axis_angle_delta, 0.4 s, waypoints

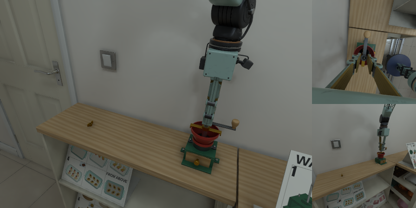R 756 -338 1050, 0 0 -100, -100 1 0, 27. Camera 176 -356 1395, 82 31 -49, 38 -92 5

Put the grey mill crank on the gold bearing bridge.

position: 0.0 0.0 -0.4; rotation: -0.94 -0.31 -0.14 0.2; gripper: 1.3
